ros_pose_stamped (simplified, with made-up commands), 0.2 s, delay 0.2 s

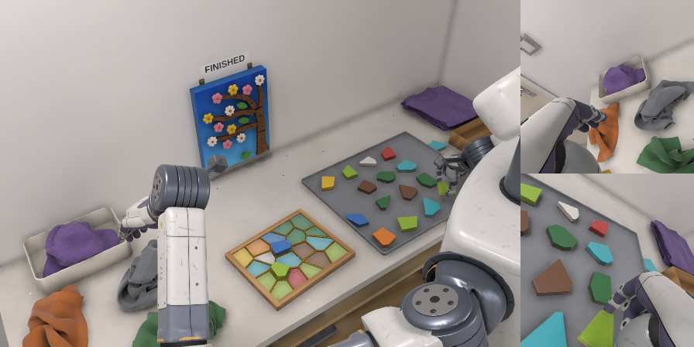R 287 -516 62, 0 0 -100, 72 -69 0, 28, tips 15 17 124, 16 76 125, 6 44 66, -10 41 58, -21 40 53. L 564 284 358, 0 0 -100, -100 0 0, 96, tips 15 12 123, 21 -106 124, 4 -106 125, -12 -107 122, -28 -104 102. Base. Camera 13 650 1028, 49 -59 -63, -79 -61 -5
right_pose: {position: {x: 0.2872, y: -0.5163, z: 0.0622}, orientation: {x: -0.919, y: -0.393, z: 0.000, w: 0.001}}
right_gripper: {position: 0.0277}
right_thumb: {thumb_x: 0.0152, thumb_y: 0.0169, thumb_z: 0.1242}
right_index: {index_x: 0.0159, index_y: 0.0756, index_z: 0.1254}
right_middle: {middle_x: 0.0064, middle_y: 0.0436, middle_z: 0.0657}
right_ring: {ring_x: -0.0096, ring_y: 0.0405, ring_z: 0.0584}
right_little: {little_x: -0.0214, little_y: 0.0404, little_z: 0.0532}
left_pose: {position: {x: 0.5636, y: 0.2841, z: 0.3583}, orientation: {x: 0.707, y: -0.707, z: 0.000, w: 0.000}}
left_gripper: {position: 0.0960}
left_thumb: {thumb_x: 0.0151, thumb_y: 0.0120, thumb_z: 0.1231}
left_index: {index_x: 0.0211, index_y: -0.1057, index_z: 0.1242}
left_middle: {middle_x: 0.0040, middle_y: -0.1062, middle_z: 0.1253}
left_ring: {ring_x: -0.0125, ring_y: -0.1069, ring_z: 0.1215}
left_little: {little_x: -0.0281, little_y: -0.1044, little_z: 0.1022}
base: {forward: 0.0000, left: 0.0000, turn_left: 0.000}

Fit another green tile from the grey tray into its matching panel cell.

right_pose: {position: {x: 0.3238, y: -0.4214, z: 0.0691}, orientation: {x: -0.893, y: -0.450, z: 0.001, w: 0.000}}
right_gripper: {position: 0.0127}
right_thumb: {thumb_x: 0.0161, thumb_y: 0.0291, thumb_z: 0.1224}
right_index: {index_x: 0.0159, index_y: 0.0626, index_z: 0.1234}
right_middle: {middle_x: 0.0064, middle_y: 0.0446, middle_z: 0.0637}
right_ring: {ring_x: -0.0106, ring_y: 0.0420, ring_z: 0.0566}
right_little: {little_x: -0.0214, little_y: 0.0414, little_z: 0.0512}
left_pose: {position: {x: 0.5643, y: 0.2840, z: 0.3580}, orientation: {x: 0.707, y: -0.707, z: 0.000, w: 0.000}}
base: {forward: -0.0001, left: -0.0001, turn_left: 0.000}
